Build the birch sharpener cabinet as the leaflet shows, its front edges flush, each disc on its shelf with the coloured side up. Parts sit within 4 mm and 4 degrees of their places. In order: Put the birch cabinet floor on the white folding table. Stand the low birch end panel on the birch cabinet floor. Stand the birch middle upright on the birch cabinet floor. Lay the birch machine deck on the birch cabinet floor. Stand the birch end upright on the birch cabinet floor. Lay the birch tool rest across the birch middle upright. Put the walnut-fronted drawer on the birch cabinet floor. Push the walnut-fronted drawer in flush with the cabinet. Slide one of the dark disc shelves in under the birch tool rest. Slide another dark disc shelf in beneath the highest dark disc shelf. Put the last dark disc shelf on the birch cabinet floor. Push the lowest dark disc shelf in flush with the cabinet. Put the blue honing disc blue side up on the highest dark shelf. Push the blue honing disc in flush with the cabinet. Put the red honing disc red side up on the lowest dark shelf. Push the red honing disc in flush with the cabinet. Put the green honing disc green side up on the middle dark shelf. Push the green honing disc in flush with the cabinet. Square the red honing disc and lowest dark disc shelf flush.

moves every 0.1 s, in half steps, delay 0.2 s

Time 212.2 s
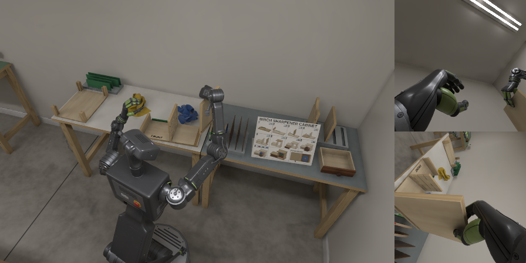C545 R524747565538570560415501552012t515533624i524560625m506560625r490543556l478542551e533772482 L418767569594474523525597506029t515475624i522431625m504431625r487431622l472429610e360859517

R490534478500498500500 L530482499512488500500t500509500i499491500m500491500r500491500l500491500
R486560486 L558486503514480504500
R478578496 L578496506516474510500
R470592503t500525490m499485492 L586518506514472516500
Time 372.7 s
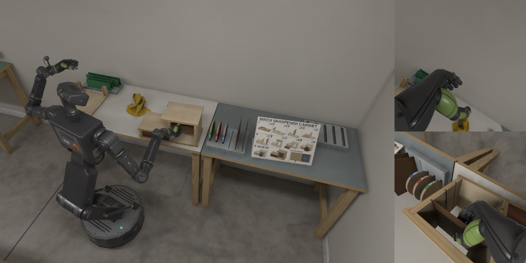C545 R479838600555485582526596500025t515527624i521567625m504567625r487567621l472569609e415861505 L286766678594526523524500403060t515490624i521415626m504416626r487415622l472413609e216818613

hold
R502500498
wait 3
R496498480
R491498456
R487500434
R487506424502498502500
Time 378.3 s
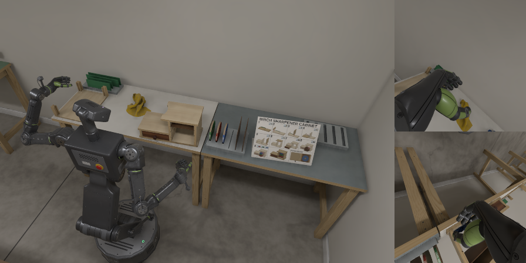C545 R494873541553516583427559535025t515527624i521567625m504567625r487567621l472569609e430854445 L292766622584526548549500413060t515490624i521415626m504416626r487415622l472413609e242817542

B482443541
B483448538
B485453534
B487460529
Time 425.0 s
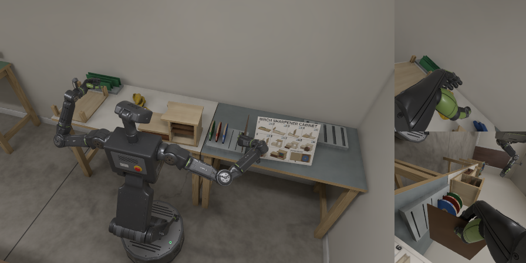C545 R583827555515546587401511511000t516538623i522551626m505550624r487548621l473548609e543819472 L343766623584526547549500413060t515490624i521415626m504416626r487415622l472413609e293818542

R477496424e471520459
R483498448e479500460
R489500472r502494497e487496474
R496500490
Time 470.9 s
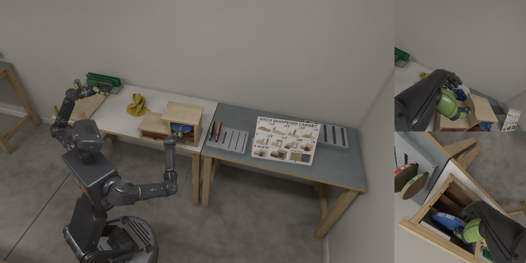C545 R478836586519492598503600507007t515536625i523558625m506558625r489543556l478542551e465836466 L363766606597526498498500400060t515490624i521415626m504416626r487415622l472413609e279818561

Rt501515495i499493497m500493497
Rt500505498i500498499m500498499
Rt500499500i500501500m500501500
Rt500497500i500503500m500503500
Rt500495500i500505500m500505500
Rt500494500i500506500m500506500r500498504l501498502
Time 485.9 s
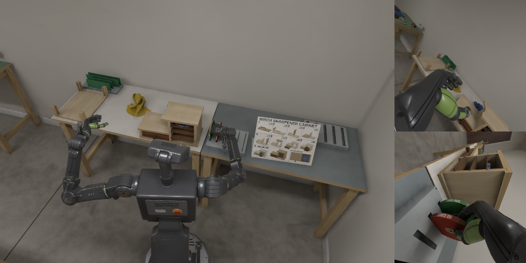C545 R544852598521570568404502528011t515534624i523559625m506559625r490540566l478539560e568838490 L369766533570526567569500427060t515490624i521415626m504416626r487415622l472413609e340818443

Rt502513496i499495498m500495498r500500497l501501498
Rt502521492i498492496m500492496l501501497
Ri498491496m499492496r500500497
Rt502519493i498490496m499491496r500500497l501500497
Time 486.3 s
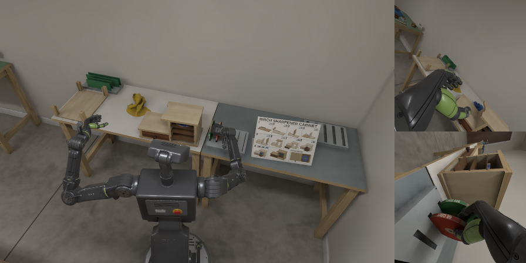C545 R544852598521570568404502528008t515534624i524558626m506558625r490540565l479539559e568838490 L369766533570526567569500427060t515490624i521415626m504416626r487415622l472413609e340818443

Rr500500497
Rr500500497l500500498
Rr500500497l500500498
R502494498
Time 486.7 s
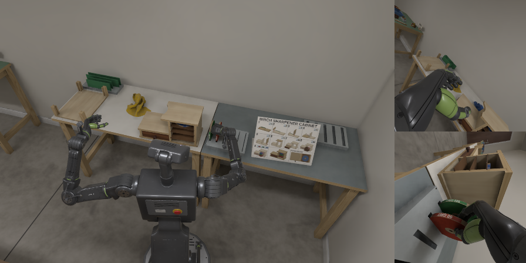C545 R544852598521570568404502528007t515536624i523557625m506558625r490540561l479540555e568838490 L369766533570526566569500427060t515490624i521415626m504416626r487415622l472413609e340818443

R502476498r500501497l500501498
R504456498500498500500
R518442496504496496500
R538438489506492490500r500501498l500501499
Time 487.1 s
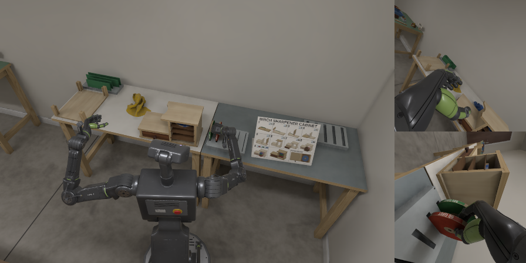C545 R544849598521570568404502528007t515536624i523558625m506558625r490541558l478540553e569838490 L369766534570526566569500427060t515490624i521415626m504416626r487415622l472413609e340818443

R562440485508484484500
R580444480512478478500
R580452480514476476500r500502499l500501499
R564460481513476474500
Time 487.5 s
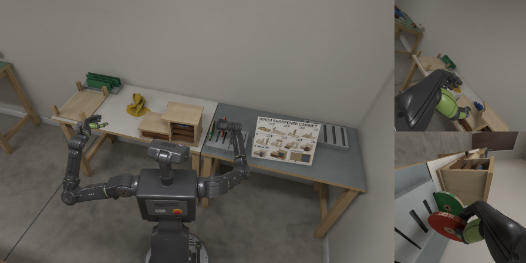C545 R554836596521565573402510519007t515536624i523558625m506558625r490542556l478541552e574831491 L369766533570526566569500427060t515490624i521415626m504416626r487415622l472413609e340818443

R542470481511478474500
R520480484512480476500
R504490486510482482500
R494496490506488488500
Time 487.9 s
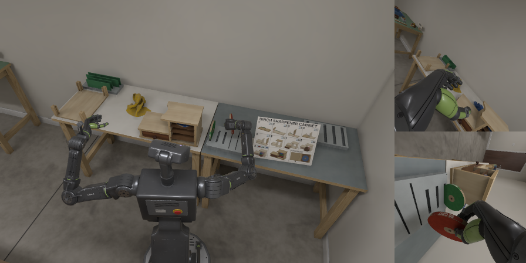C545 R567828592518552584404529502007t515536624i523558625m506558625r490543555l478542551e582825487 L369766533570526566569500427060t515490624i521415626m504416626r487415622l472413609e340818443

R494498494504494494500
hold
R500498498500500500500
hold
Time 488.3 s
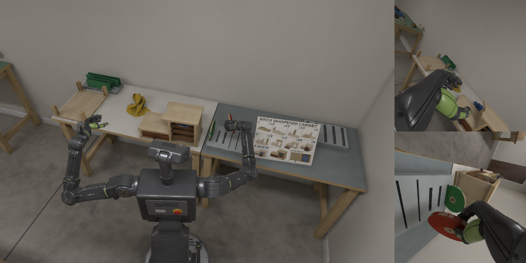C545 R565828591515548586406535497007t515536624i523558625m506558625r490543555l478542551e582825486 L369766533570526566569500427060t515490624i521415626m504416626r487415622l472413609e340818443

hold
B499504496
B499511489
R498496496t501518493m500491495 B498519481
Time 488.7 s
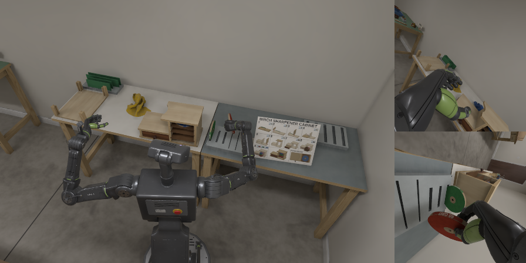C545 R566828591516549586406534498007t515536624i523558625m506558625r490543555l478542551e582825485 L370766534570526566569500427060t515490624i521415626m504416626r487415622l472413609e340818443

B497526475
B496533468
B496540462
B496546455
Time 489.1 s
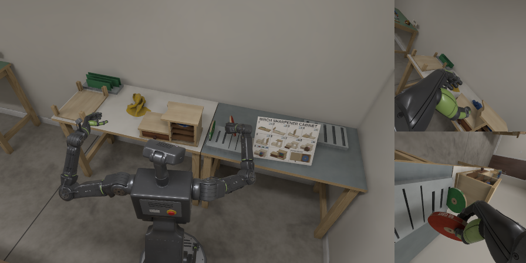C545 R567828584521549585406534503007t515536624i524558625m507558625r490543555l478542551e578825479 L367766539574526562564500423060t515490624i521415626m504416626r487415622l472413609e334818449

B495551450
B495555446
B495557444
R498496498 B495560441
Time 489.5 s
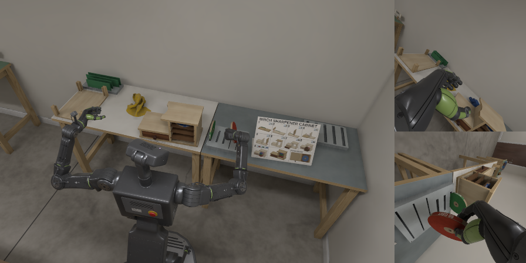C545 R566828565534549580408534519007t515536624i524558625m507558625r490543555l478542551e558825459 L362766553583526549551500414060t515490624i521415626m504416626r487415622l472413609e313818472

B495562439
B495563438
B495563438
B495562440
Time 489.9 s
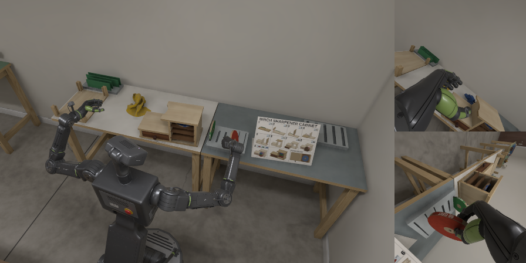C545 R563828547547549574412534533007t515536624i524558625m507558625r490543555l478542551e541825446 L359766568590526535536500407060t515490624i521415626m504416626r487415622l472413609e300818492

B496559443
B496556445
B495551449
B495547454
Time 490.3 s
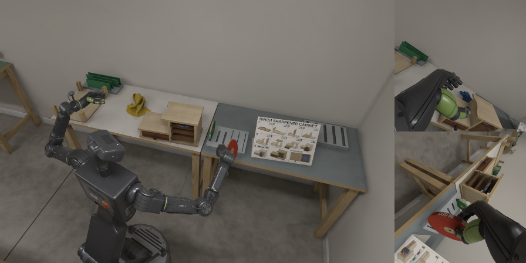C545 R554827526561549563421535550007t515536624i524558625m507558625r490543555l478542551e509825429 L359766588595526516516500401060t515490624i521415626m504416626r487415622l472413609e284818529

B496542459
B497535465
B497528472
B497521479
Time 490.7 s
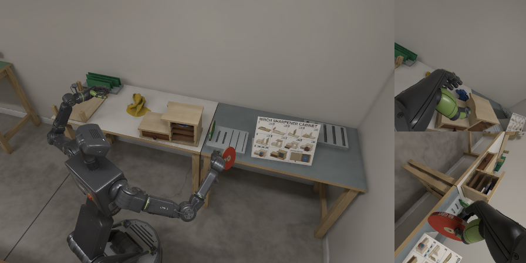C545 R546827514569549554428535560007t515536624i524558625m507558625r490543555l478542551e490825423 L361766600597526503504500400060t515490624i521415626m504416626r487415622l472413609e280817551

B498514486
hold
hold
hold
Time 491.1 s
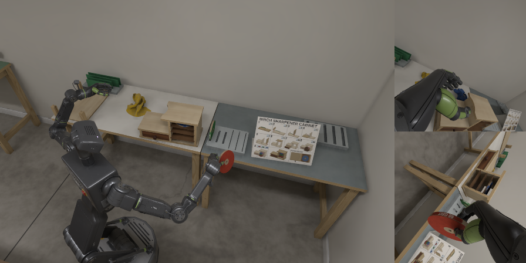C545 R544828509571549551431535563007t515536624i524558625m507558625r490543555l478542551e483825422 L362766604597526499499500400060t515490624i521415626m504416626r487415622l472413609e279817559

hold
hold
hold
hold
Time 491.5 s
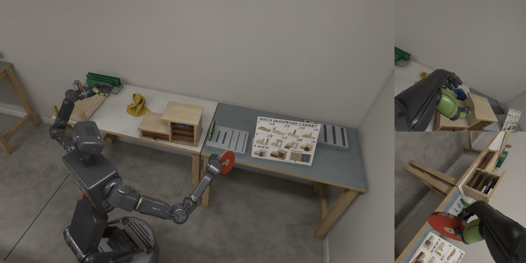C545 R544828509571549551431534563007t515536624i524558625m507558625r490543555l478542551e483825422 L363766603597526499499500400060t515490624i521415626m504416626r487415622l472413609e279818558

hold
hold
R484504508500496496500
R464512521498492490500
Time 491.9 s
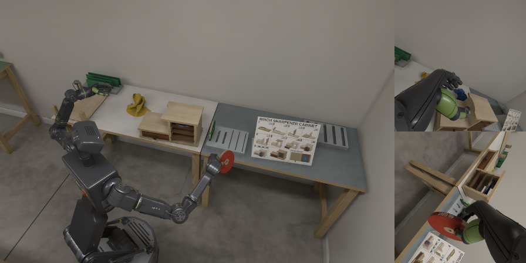C545 R544828509571549551431534563007t515536624i524558625m507558625r490543555l478542551e483825422 L362766604597526499499500400060t515490624i521415626m504416626r487415622l472413609e279818558

R447520531496486482500
R439524537494480478500
R439524539494478476500
R443522535493476474500
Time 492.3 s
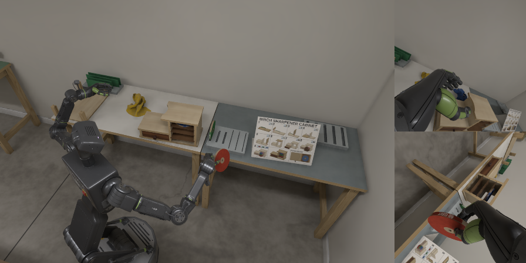C545 R536831515571544556429543556007t515536624i524558625m507558625r490543555l478542551e481828421 L363766604597526499499500400060t515490624i521415626m504416626r487415622l472413609e279818559

R447522533493476474500
R451520529493478474500
R453518527493476474500
R455518527491476474500
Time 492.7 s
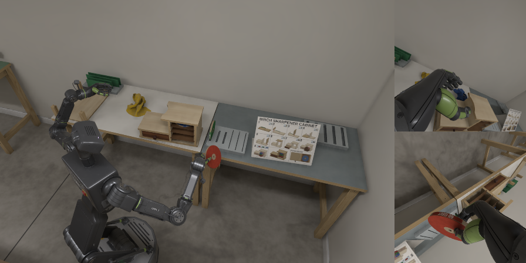C545 R522837524567532567431561539007t515536624i524558625m507558625r490543555l478542551e479833421 L363766604597526499499500400060t515490624i521415626m504416626r487415622l472413609e279818559

R455518527491478474500
R455516527493478474500
R456516525493476474500
R458516525493476474500
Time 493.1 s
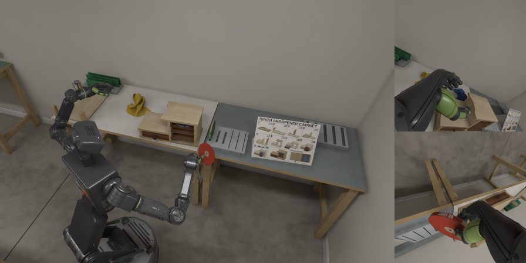C545 R513841530561525575438574525007t515536624i524558625m507558625r490543555l478542551e478834423 L362766604597526499499500400060t515490624i521415626m504416626r487415622l472413609e279818559

R456516525493478474500
R456516525493478474500
R457516527493476474500
R457516527493476474500
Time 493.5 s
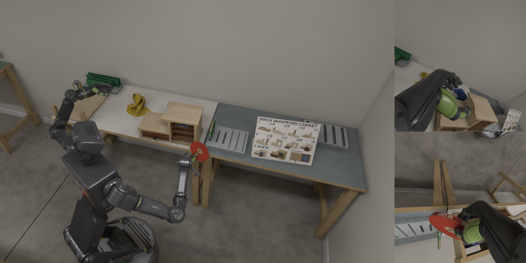C545 R502845538550517585453588509007t515536624i524558625m507558624r490543555l478542551e477836426 L362766604597526499499500400060t515490624i521415626m504416626r487415622l472413609e279818559

R453518527493478474500
R451518529495478474500
R449518531496478476500
R447518531494478476500
